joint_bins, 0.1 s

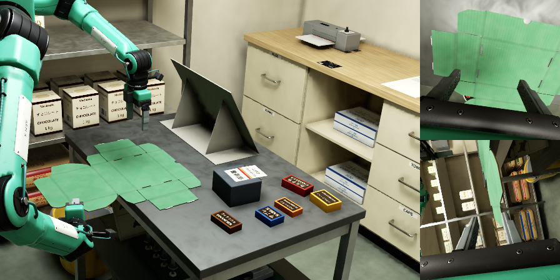R joints -35 49 -29 103 -25 41 -59, 218 -191 881, 38 91 -14, -3 -14 -99, 40. L joints 79 26 -107 97 -103 70 75, 546 78 990, 0 0 -100, 0 -100 0, 100. Torso joints 842. Base. Camera -281 -1531 1763, 52 74 -42, 83 -55 6

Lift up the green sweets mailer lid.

134 117 126 116 129 136 125 93 128 128 128 128 128 128 128 232 128 128 128 128
